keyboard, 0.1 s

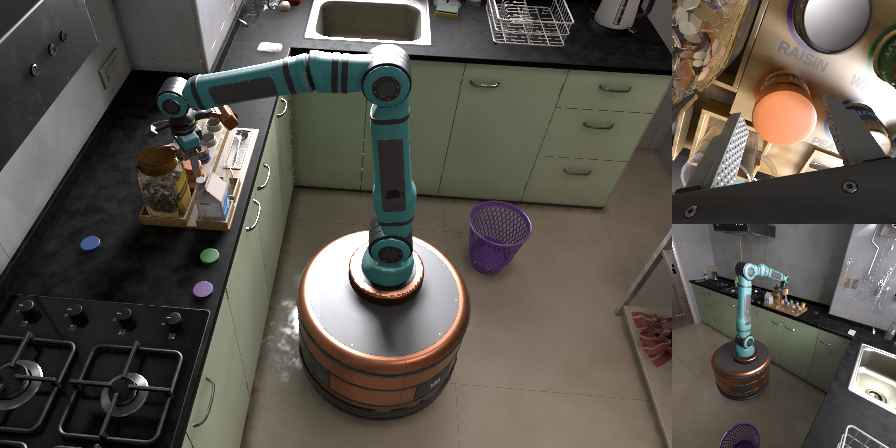R -402 1043 1208, 0 100 0, -54 0 84, 63. Base. Camera 1953, 1 73 68, 100 -2 0

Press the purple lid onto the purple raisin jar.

> d1 r24 w1
